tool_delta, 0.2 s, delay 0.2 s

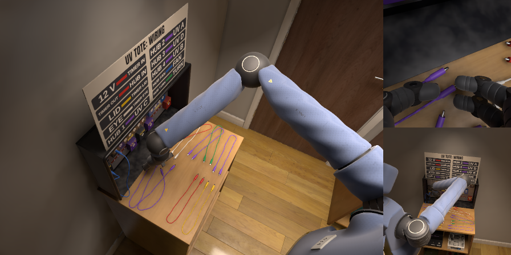R -99 1111 627, -12 92 37, 81 -12 57, 19, tips 0 -22 159, 15 20 160, -15 20 160. Base. Camera 1132, 5 79 61, 100 -7 0

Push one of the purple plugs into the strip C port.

R497498509501500499501i500500500m500500500 B500500500
